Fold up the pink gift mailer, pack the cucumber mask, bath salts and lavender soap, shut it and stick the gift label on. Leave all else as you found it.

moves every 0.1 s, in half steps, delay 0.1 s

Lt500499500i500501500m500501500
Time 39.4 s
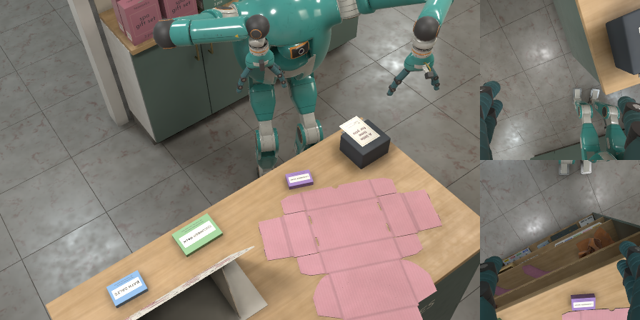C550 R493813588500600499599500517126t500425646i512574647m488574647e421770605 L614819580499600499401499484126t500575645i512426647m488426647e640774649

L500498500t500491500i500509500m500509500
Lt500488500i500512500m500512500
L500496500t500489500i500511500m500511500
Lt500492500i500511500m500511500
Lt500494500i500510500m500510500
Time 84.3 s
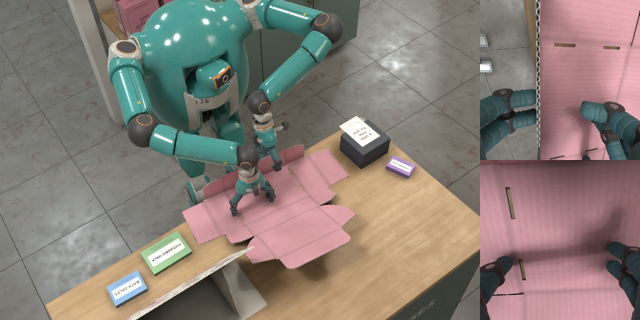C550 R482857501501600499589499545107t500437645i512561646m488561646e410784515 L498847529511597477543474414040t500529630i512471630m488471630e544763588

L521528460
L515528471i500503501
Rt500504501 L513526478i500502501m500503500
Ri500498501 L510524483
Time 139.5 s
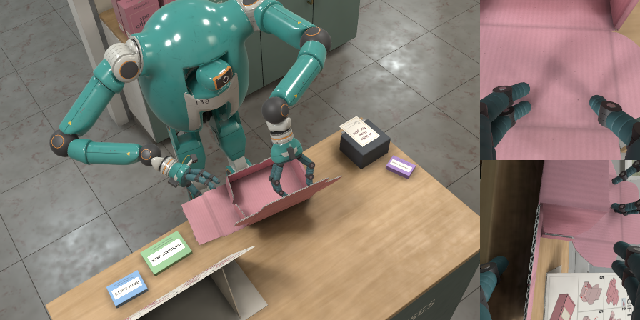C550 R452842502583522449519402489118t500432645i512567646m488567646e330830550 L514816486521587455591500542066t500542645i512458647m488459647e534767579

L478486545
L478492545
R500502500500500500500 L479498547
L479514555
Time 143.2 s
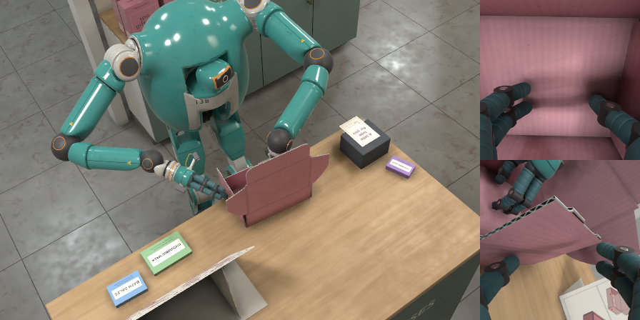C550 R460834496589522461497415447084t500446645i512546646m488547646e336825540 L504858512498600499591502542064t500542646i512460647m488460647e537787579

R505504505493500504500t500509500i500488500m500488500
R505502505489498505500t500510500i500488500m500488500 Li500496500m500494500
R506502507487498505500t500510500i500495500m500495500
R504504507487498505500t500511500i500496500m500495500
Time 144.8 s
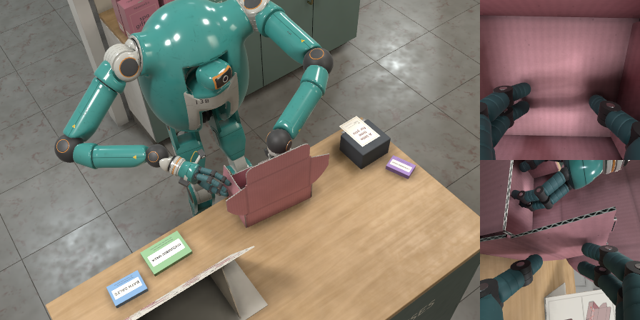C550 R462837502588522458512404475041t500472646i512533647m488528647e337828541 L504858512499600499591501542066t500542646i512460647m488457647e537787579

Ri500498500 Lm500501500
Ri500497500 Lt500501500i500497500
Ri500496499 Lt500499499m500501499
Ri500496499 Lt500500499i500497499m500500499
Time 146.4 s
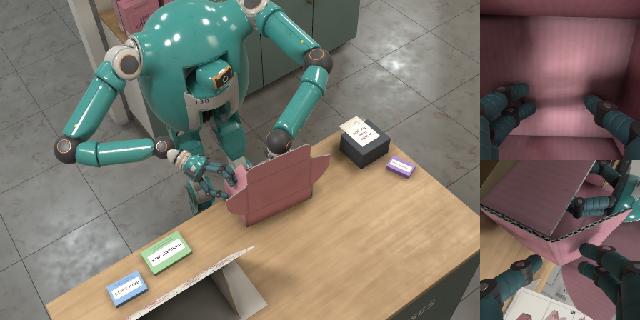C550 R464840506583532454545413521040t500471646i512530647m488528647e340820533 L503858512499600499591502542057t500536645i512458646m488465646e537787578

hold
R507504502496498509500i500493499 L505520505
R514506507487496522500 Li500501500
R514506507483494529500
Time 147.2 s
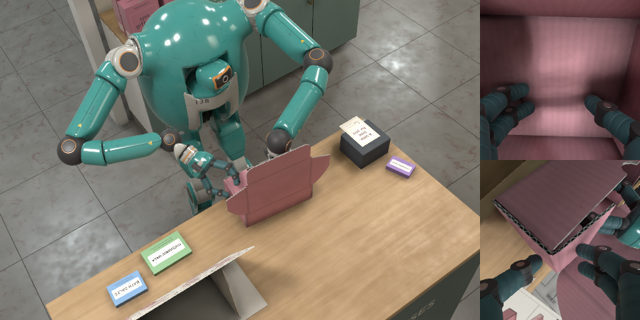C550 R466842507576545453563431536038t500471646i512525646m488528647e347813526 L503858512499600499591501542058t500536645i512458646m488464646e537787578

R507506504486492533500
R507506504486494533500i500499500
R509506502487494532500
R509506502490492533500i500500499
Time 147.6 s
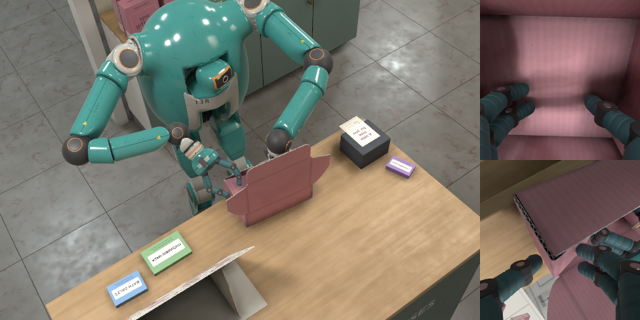C550 R467843508566556450575453546038t500471646i512525646m488528647e355807520 L503858512499600498591501542058t500536645i512458646m488464646e537787578

R506508500490492533500i500501500
R506508499494496534500
R505508497501500535500
R507508496505502536500
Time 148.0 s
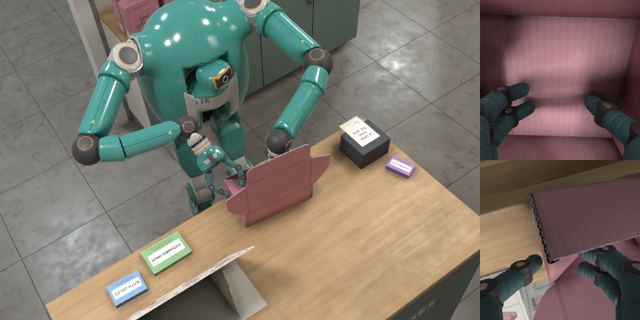C550 R468845509556566449580473553039t500471646i512527646m488528647e365801515 L503858512499600498591501542058t500536645i512458646m488464646e537787578

R507508496509502535500
R507504496512504532500
R507504494516510529500
R508510490516510529500
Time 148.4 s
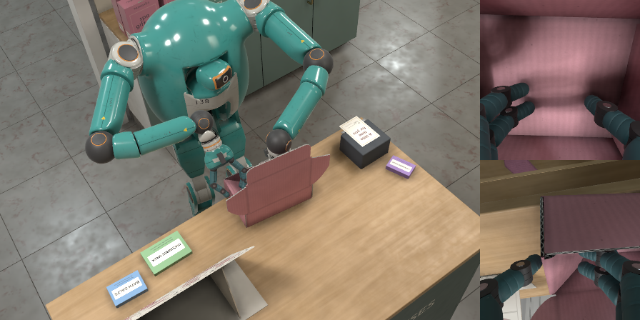C550 R469846508534581453586494551039t500471646i512528646m488528647e378796512 L504858512499600498591501542058t500536645i512458646m488464646e537787578

R509514485512508532500
R510520483510506532500
R512522481506506533500
R511524479507504535500
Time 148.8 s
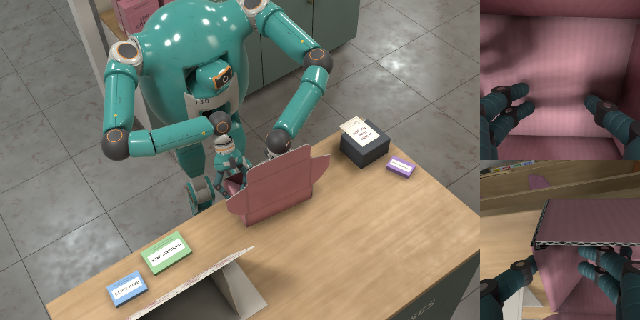C550 R470848507513590459589507546039t500471646i512528646m488528647e391793512 L504858512499600498591501542058t500536645i512458646m488464646e537787578

R512524481507502535500
R509518485504502524500
hold
hold
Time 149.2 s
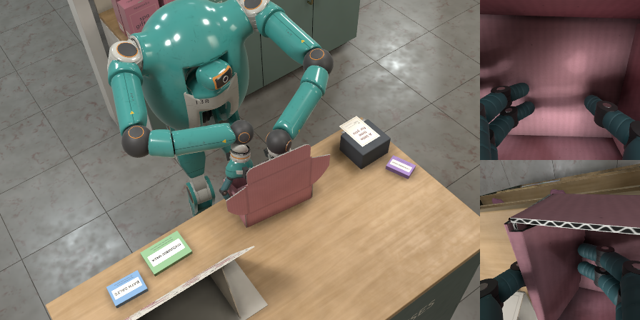C550 R471853503488593464585528544039t500471646i512528646m488528647e404793514 L504858512499600498591501542058t500536645i512458646m488463646e537787578

R500504498500500498500t500502500i500499501m500498500
R500506498501502496500t500505500i500500501m500494500
R497506497503502495500t500505500i500501500
R497506495503500495500t500505500i500500499m500494500e485496498
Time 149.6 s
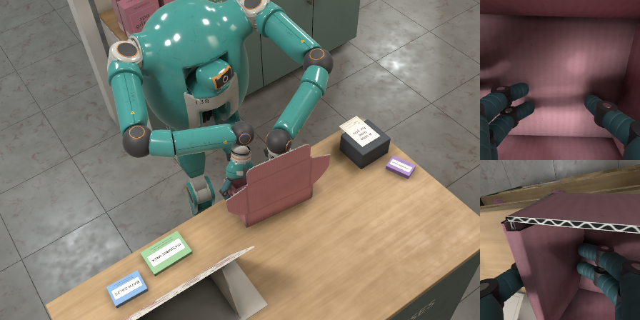C550 R471853503489593464586527543036t500473646i512528647m488526647e404794514 L504858512499600498591501542058t500536645i512458646m488463646e537787578

R495506495502500493500t500505500m500499500
R495504495502500493500t500505500
R495504495503500495500t500505500
R495504495503500495500t500505500i500501500
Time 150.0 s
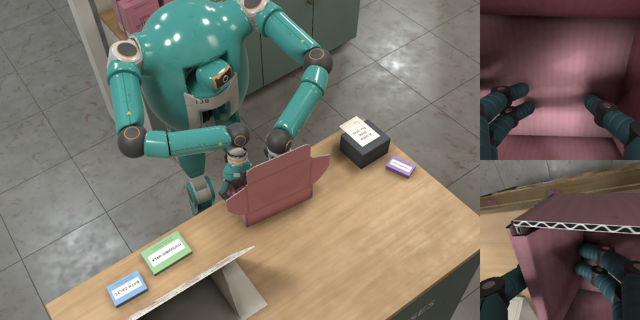C550 R470854502493594466587522544030t500480646i512529646m488525647e400793513 L504858512499600498591501542058t500536645i512458646m488463646e537787579

R495506495505500495500t500505500
R495506495505500495500t500504498i500496499m500493498
R495506495503502495500t500511495i500487498m500485496
R495506495503502495500t500518490i500481495m500478493
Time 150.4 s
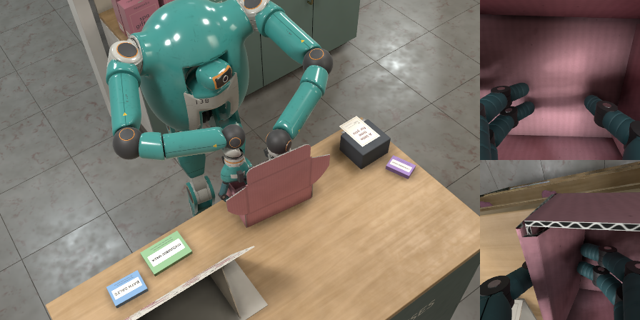C550 R470854502497595468588518544027t500484646i512530646m488526647e397794513 L504858512499600498591501542058t500536645i512458646m488463646e537787579

R495504497503500495500t500519490i500481495m500478493
R497504497503500497500t500519491m500478493
R497502497503500497500
R500500500503500495500t500517492
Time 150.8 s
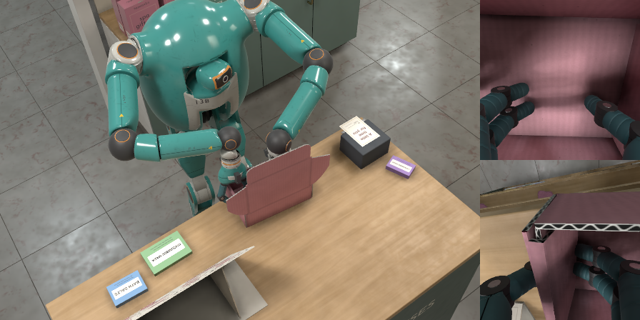C550 R469855501501596471589513545014t500489643i512521645m488519646e394795512 L504858512499600499591501542058t500536645i512458646m488464646e537787579

Rt500516493i500491498m500485495
Rt500515493m500486495
hold
Rt500516492i500492497m500485494
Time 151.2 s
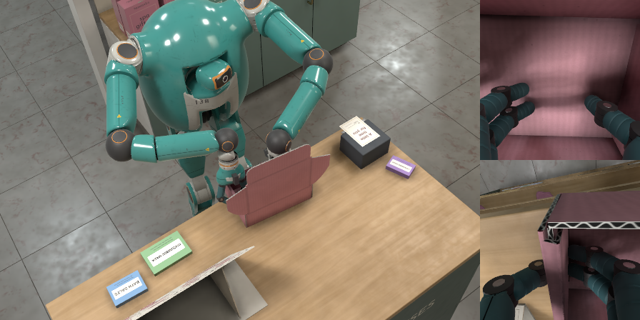C550 R468855501503596472589511544004t500493642i512515644m488514645e392795512 L504858512499600499591501542058t500536645i512458646m488464646e537787579

Rt500517492
hold
Rt500513494i500494498m500488495
R507500502t500504498i500498500m500496499
R507498502t500499500i500501500m500501500
R507498502t500498500i500502500m500502500
R506492500502500500500t500497500i500503500m500503500
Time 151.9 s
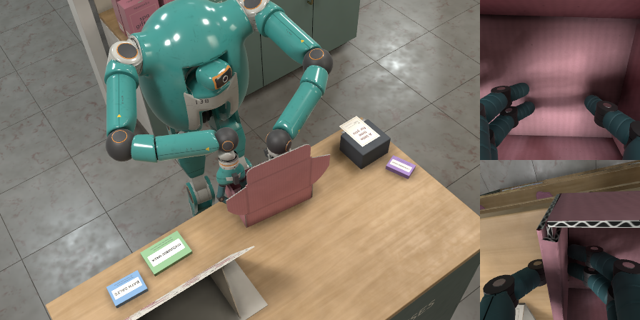C550 R468854501503596472589511544008t500491644i512516644m488515646e392795512 L504858512499600499591501542058t500536645i512458646m488464646e537787579

R506472499510500499500t500497499i500504500m500504500
R505450495518500498500i500501500m500502500
R504438491522502498500i500498500
R501440489523502500500i500497500
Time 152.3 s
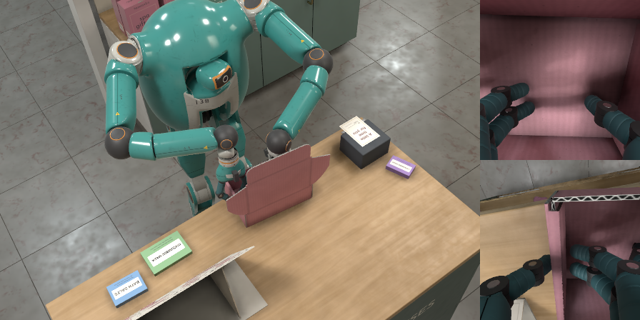C550 R469847501504598481589506545015t500486643i512519644m488518646e392792512 L504858512499600499591501542058t500536645i512458646m488464646e537787579

R497448488518500499500
R492458485514500499500t500497500i500499500m500501500
R488480486t500494501i500502501m500502500
R491504488t500493502i500504502m500502501
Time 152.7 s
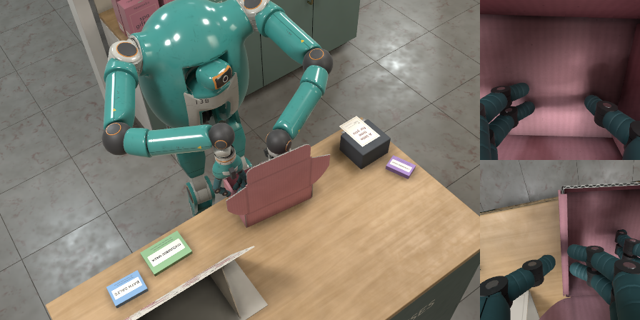C550 R468836499504600493589499545015t500485643i512516644m488519646e391787512 L504858512499600499591501542058t500536645i512458646m488464646e537787579

R494516491500500502500t500494502m500502501
R497520495i500503501
R500518498
R500514498
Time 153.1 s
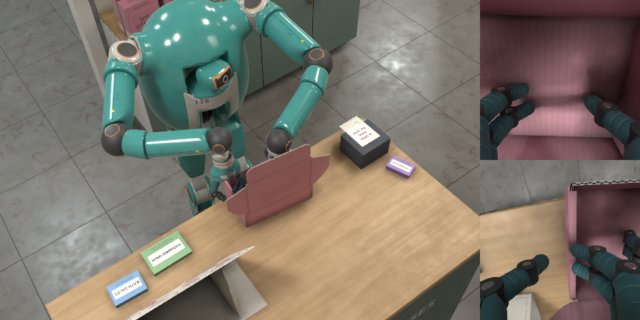C550 R466839498504600493589500545024t500479645i512520646m488521647e390788512 L504858512499600499591501542058t500536645i512458646m488464646e537787579

R500516498
R497520497i500502502
R497524497i500503502
R495526497i500504503
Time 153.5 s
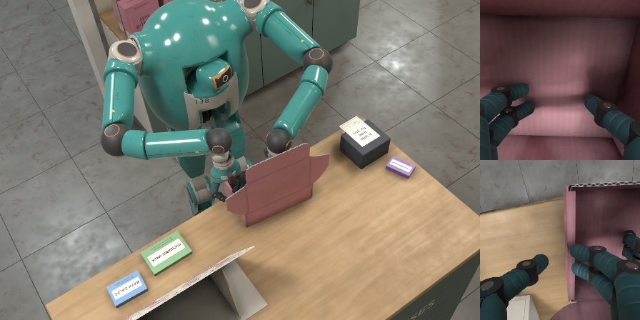C550 R467839498505600494589499545024t500478645i512519644m488521647e390789512 L504858512499600498591501542058t500536645i512458646m488464646e537787579

R495526495
R495524495i500505504
Ri500506505
hold
R493518496t500495500i500512505m500505500
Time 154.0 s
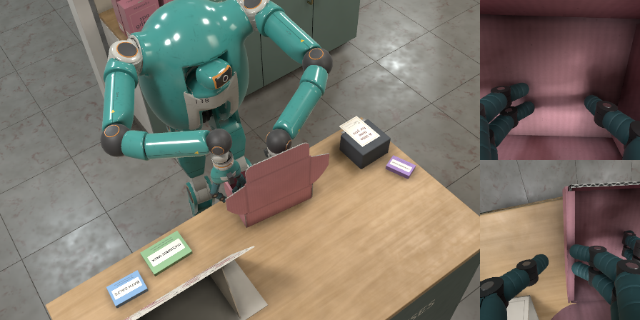C550 R467840498505600494589498545024t500478645i512519644m488521647e390789512 L504858512499600498591501542058t500536645i512458646m488463646e537787578

R483488490499502504500t500486500i500523505m500513500
R476454485502506501500t500479500i500533503m500521500
R479440481513522493500t500480500i500532499m500521500
R478450477525538485500i500511498e467482500
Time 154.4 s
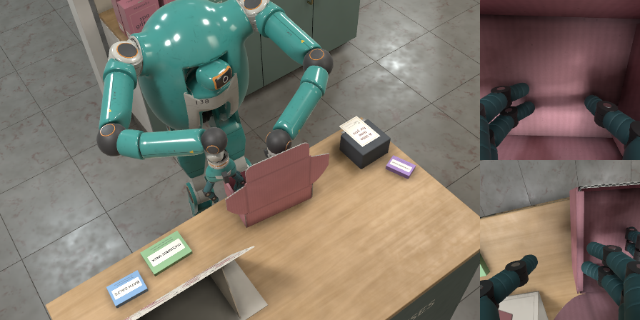C550 R464836496504600496590498543052t500466645i512538649m488532647e388787511 L503858512499600499591501542058t500536645i512458646m488464646e537787578

R480472476534548481500i500499498e461498502
R482484476536550479500i500494499
R482490478536550479500
R482492480538550480500t500499500i500498500
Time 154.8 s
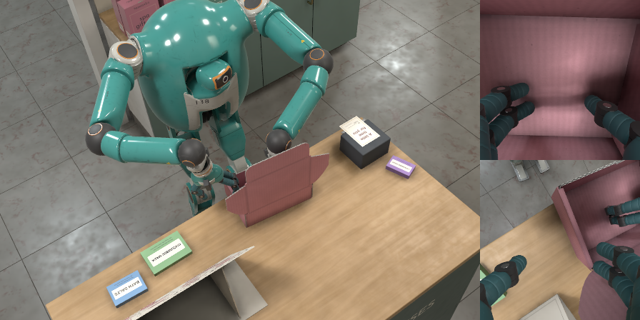C550 R459827492520597514597479509076t500453645i512548647m488546647e380786511 L504858512499600499591501542058t500536645i512458646m488464646e537787578

R482492480538550480500
R482492478536550479500
R482494480536552479500
R483494482536550481500
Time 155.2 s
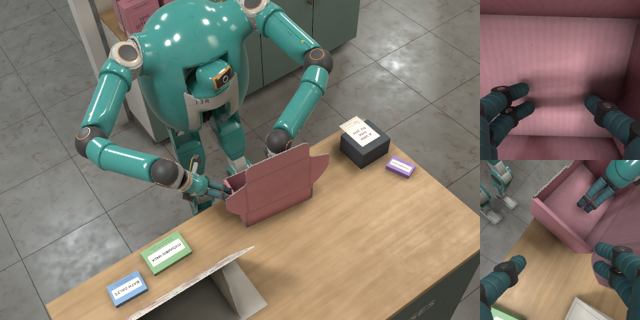C550 R456824488543585529588467465076t500453645i512547647m488546647e370791513 L504858512499600498591501542058t500536645i512458646m488464646e537787578

R483492482536550479500e447520518
R483494482536550479500e443518520
R483494482538550478500e444520522
R483496484538550478500
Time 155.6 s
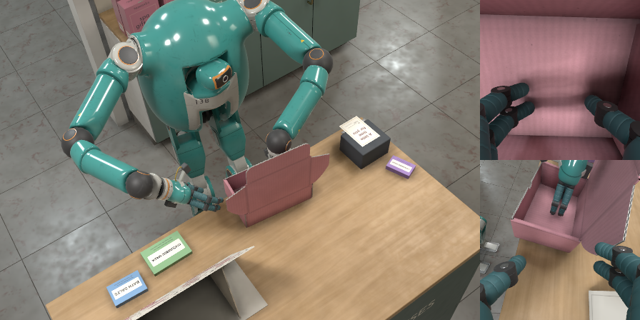C550 R452822484570566528558472424076t500453645i512547647m488546647e358796517 L504858512499600498591501542059t500536645i512458646m488464646e537787579

R485492481536550479500
R486492479536550481500
R498492466536550481500
R513494447531546482500
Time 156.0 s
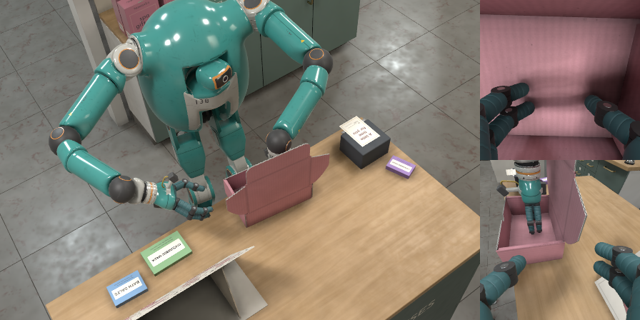C550 R449819479587547514521491403077t500453645i512547647m488546647e346800523 L504858512499600498591501542059t500536645i512458646m488464646e537787579

R536500423517532487500
R557502407507518494500e579508462
R571504422502510500500
R574502450
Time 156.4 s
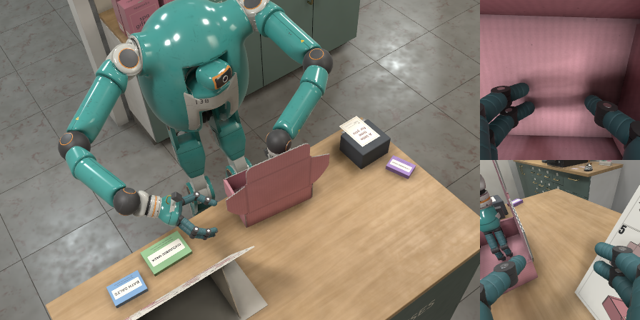C550 R458818462592539500500502400077t500453645i512547647m488546647e353803520 L504858512499600499591501542059t500536645i512458646m488464646e537787579

R569502489
R562502515
R537504517
hold
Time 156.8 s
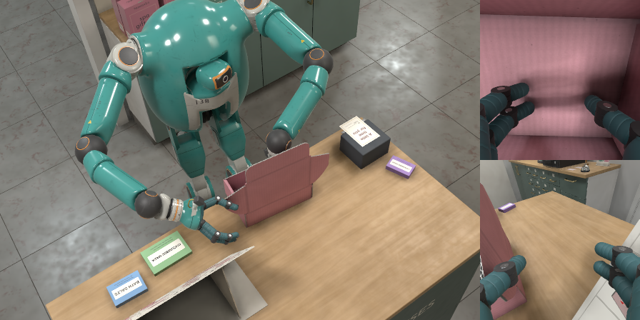C550 R471818461592539499498502400076t500453645i512547647m488546647e366803516 L504858512499600499591501542059t500536645i512458646m488464646e537787579

hold
R502502500
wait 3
R504502501
hold
hold
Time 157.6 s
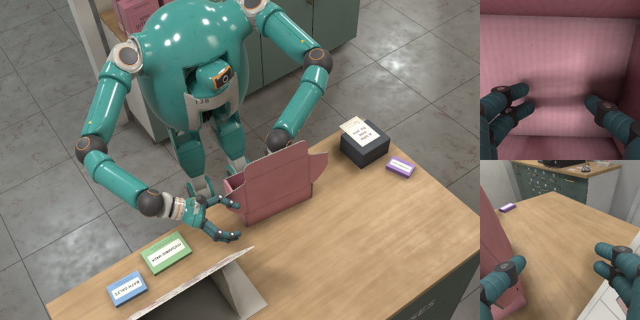C550 R472818462592539499499502400076t500453645i512547647m488546647e366803516 L504858512499600499591501542059t500536645i512458646m488464646e537787579

hold
R491498521495486497500t500504500i500495500m500495500
R481496546491474496500
R486500557493472498500t500504500i500495500m500495500
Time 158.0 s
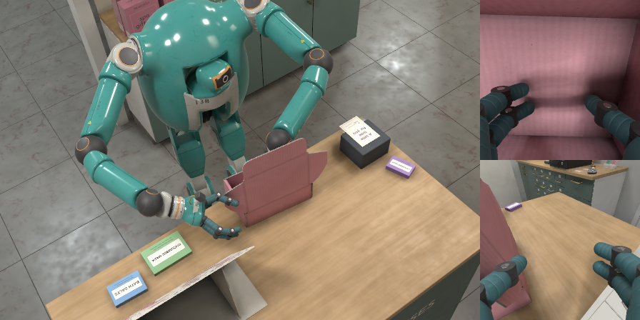C550 R471817465592538505506499400072t500455645i512544647m488544647e366804516 L504858512499600499591501542059t500536645i512458646m488463646e537787579

R499502562498474499500t500505500i500495500m500495500
R518504562500476500500t500505500i500495500m500495500e502502500
R530502554500480500500t500505500i500495500m500495500
R538502544500484502500t500504500i500495500m500495500
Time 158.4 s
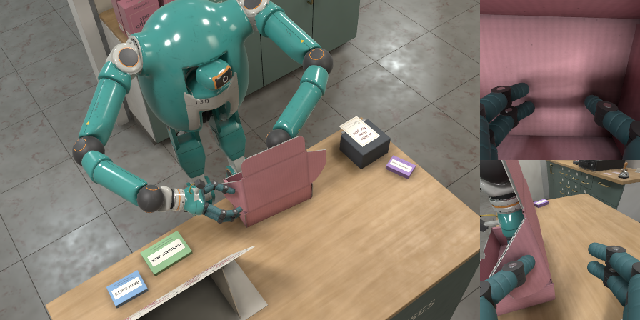C550 R471818479590538521524496403056t500465645i512539647m488538647e363806517 L504858512499600499591501542059t500537645i512458646m488464646e537787579

R545502538500486502500t500503501i500495500m500495500
R542500527500490500500t500503501i500495500m500495500
R533500516500492500500t500503501i500495500m500495500
R525502508500494500500t500504501i500495500m500495500
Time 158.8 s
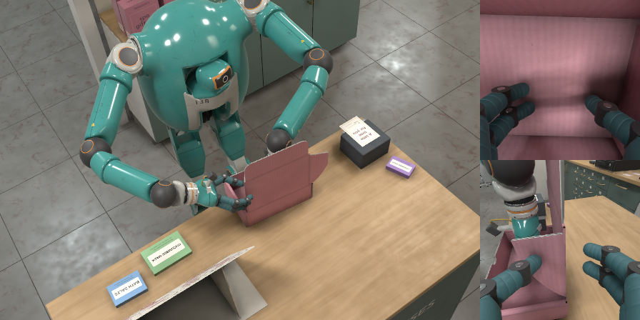C550 R478818486588538529533496406044t500471645i512533647m488533647e369806516 L504858512499600499591501542059t500537645i512458646m488464646e537787578

R522502505502496500500t500504500i500495500m500494500
R521502503502496500500t500499500i500495500m500494500
R519502501t500499500i500495500m500494500
R518502499t500498500i500495500m500494500
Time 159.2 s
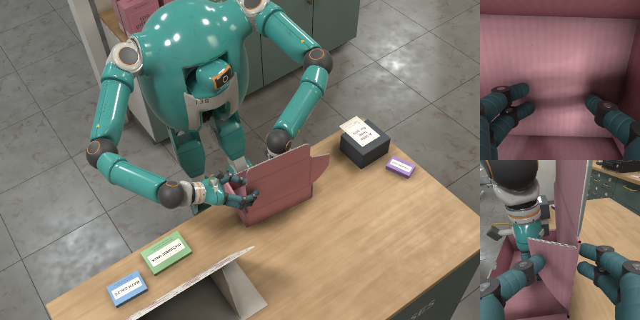C550 R482817488586538533537497407035t500474645i512527647m488526647e374807515 L504858512499600499591501542059t500537645i512458646m488464646e537787579

R516502500i500495500m500494500
R515502500i500495500m500494500
R512502499i500495500m500494500
R512502497i500495500m500494500
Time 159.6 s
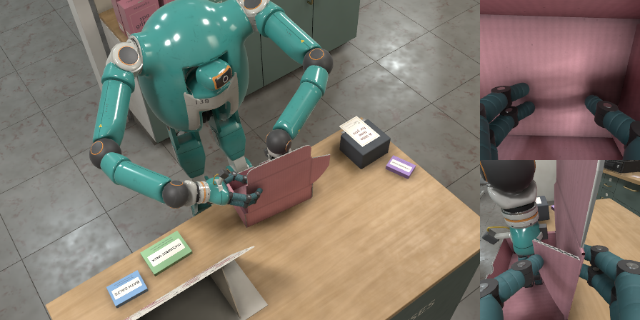C550 R485818488586538533537497407030t500473645i512522647m488519647e376807515 L504858512499600499591501542059t500537645i512458646m488464646e537787578

R512502497i500495500m500494500
R510502498i500495500m500494500
R508500498i500495500m500499499
R508500498i500495500
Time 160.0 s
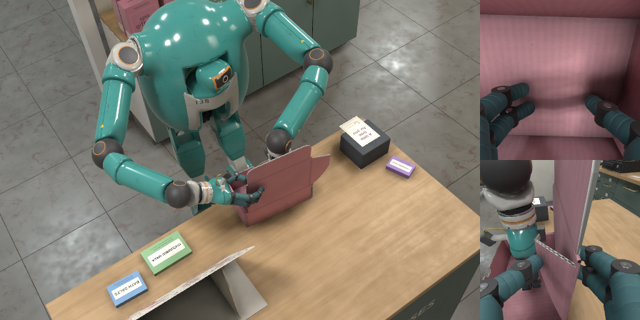C550 R487818488586538533537497407026t500473645i512516647m488514647e378807514 L504858512499600499591501542059t500537645i512458646m488464646e537787578

Ri500495500
R504502501t500504499i500497499m500496499
Rt500513496i500491496m500489497
Rt500522493i500486493m500483494
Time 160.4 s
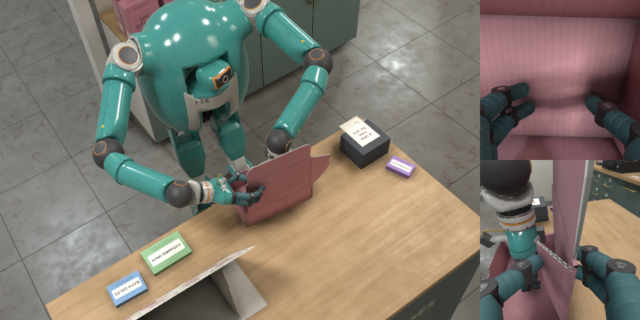C550 R488817488586538533537497407022t500474645i512512647m488512646e379806514 L504858512499600499591501542059t500537645i512458646m488464646e537787578

Rt500521492i500485493m500484493
Rt500516494i500486494m500485493
Rm500485493
Rm500485494
Rt500514494i500488495
Rt500515494m500485493
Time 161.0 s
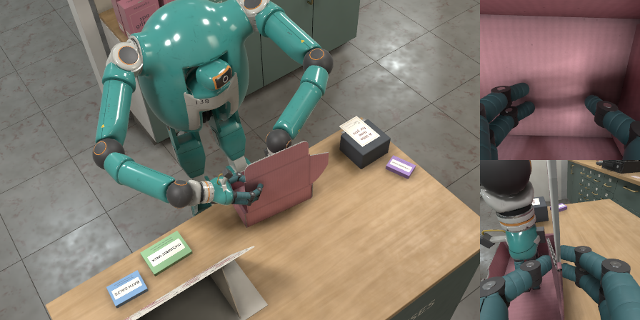C550 R488817488586538533537497407003t500484643i512504644m488505645e379807514 L504858512499600499591501542059t500537645i512458646m488464646e537787578

hold
hold
R500502498
Rt500516493i500488494m500484492
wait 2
R498502499t500508497i500494497m500492496 Lt500505501m500495501
R493502498t500501500i500500501m500499500 Lt500508501i500499501m500493501
R484502496t500499500i500502500m500501500 Lt500510501i500496501m500491501
R473502492t500498500i500503500m500502500 Lt500511501m500490501
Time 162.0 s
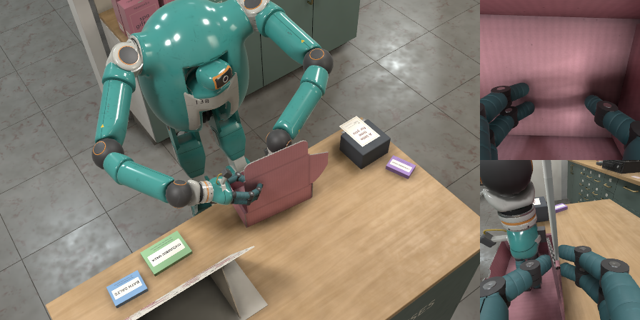C550 R487817488586538533537497407005t500483644i512505645m488506646e378807514 L504858512499600499591501542059t500537645i512458646m488463646e537787578

R466500488t500496500i500503499m500503499 Lt500511500i500496500m500489500
R461500485t500491500i500512500m500512499e474490502 L503514503t500511500i500495500m500489500
R454502483t500480501i500522500m500523499e472490503 L500478506t500511500m500489500
R450502482498498500500t500471501i500531501m500532500e470494503 L497436511i500495501m500490500
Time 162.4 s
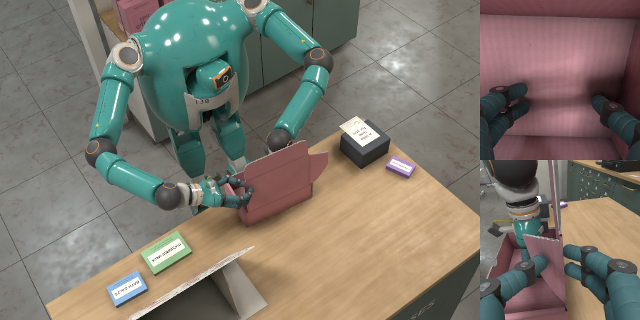C550 R479817485586538533537497407022t500475644i512514645m488515645e373806515 L504858513499600499591501542074t500546645i512455646m488455646e537787579

R434500486496496501500t500477501i500527501m500527501 L495402512t500502500i500499500m500498500
R424500494493490504500t500490501m500515501 L496402516500498502500t500497500i500501500m500503500
R442502523480474509500t500501500i500507500 L507408519503486512500t500496500
R468504553466460513500 L523422527508474525500m500503500e535468534
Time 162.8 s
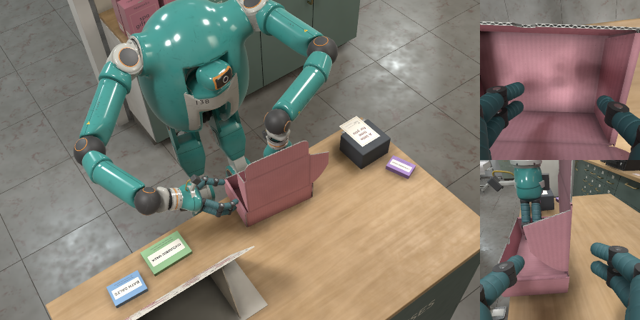C550 R466817483585540535540494409074t500451645i512542646m488543647e365804516 L503840515499600499590501543082t500551645i512453647m488450646e540778581

R484504568460452514500 L542444535511462534500
R487502571459450517500 L549462539513454542500
R488504567459450517500 L551476539513450544500
R495504561459450517500 L552478534511450545500
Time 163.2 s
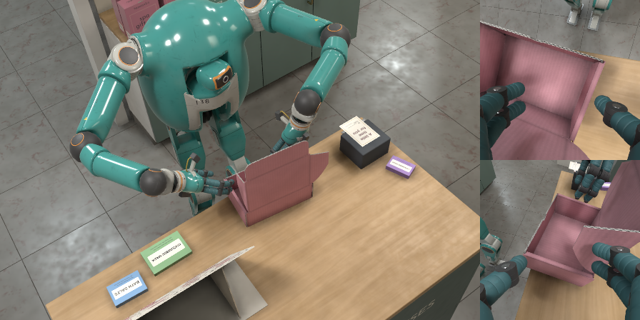C550 R460818499563563546572475436072t500454645i512544646m488544647e363799516 L511826523471596502570520569078t500548645i512453647m488453646e551774591

R509508551459452517500 L551482530509450543500
R523512542459452517500e552468485 L553486524509448543500
R538516530459452519500 L554490517508448541500
R552518518459452519500 L552496512506446540500e534520570
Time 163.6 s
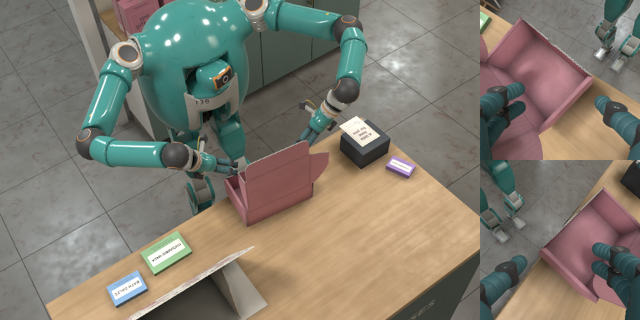C550 R461820508541581542590470470072t500454645i512544646m488544647e370793513 L521821529446584493535531589078t500548645i512453647m488453646e563780607

R559520512459452519500 L553500505505446538500e528518571
R562520509459452519500 L554500503505444538500e524520570
R564526509459452519500 L552502503505444538500e522522571
R564532507461454516500 L550500504503446538500e518518572
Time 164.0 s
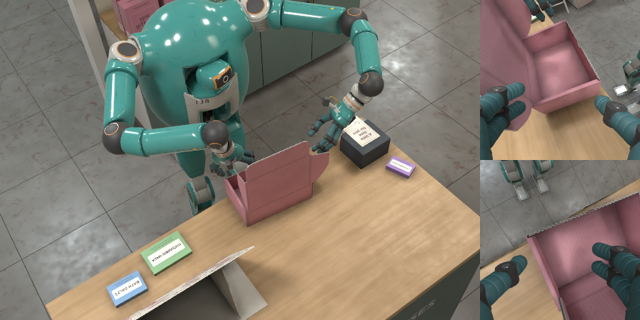C550 R474825511513597521597483518072t500454645i512544646m488544647e391786512 L534820530430564466481529594078t500548645i512453647m488453646e569784622

R563558503467462515500 L552502503503444538500
R557580496474472511500 L551498499505444538500e508526566
R540596494487486505500 L554502484505446536500e503542547
R521596493496496501500 L557500463502450532500e499548521
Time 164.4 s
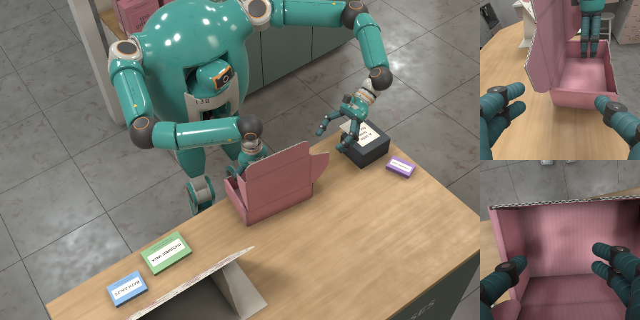C550 R487839510500600500589500545072t500454645i512544646m488544647e410786515 L545819529435545439438514577078t500548645i512453647m488453646e572788637

R507584496 L552500427502464522500e493540465
R500566498500500498500 L544498398501478510500
R498552499 L521500396500488502500
R500540500 L495500408
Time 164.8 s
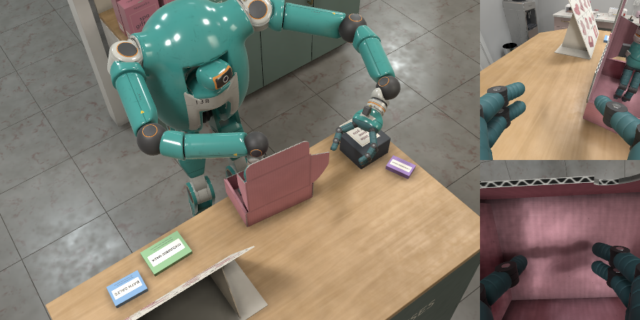C550 R488854510500600500589500545072t500454645i512544646m488544647e413795517 L556818515444537426421503561078t500548645i512453647m488453646e571797631

R500522502 L465500437
L448504459
Ri500502501m500502501 L464504480
Rm500503501
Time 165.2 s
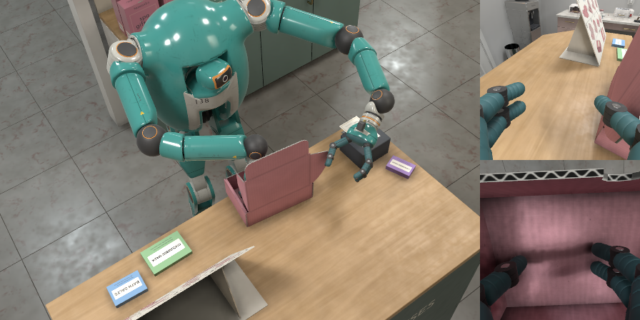C550 R489857510502600499589499545071t500454645i512543646m488542646e413797517 L549818500446538425419503559077t500548645i512453647m488453646e566798618

Rt500501501i500503501 L498498499
Rm500504501
hold
Rt500501501i500504501m500504501 L499500502500502500500t500498500i500504500m500505500
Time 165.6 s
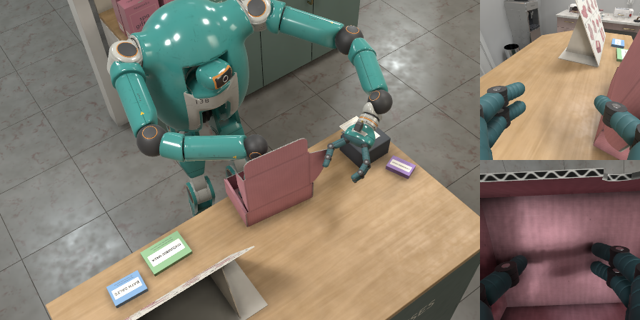C550 R489857510502600500589499545071t500454645i512543646m488543646e413797517 L548818500446538425419503559077t500548645i512453647m488453646e566798617

Rm500505501 L492498525495512497500t500497500i500505500
L483498548493522496500i500505500m500505500e511502528
Ri500504501 L468500551495528497500t500497500i500505500m500505500
Rm500505501 L452502539500528498500t500495500i500505500m500505500
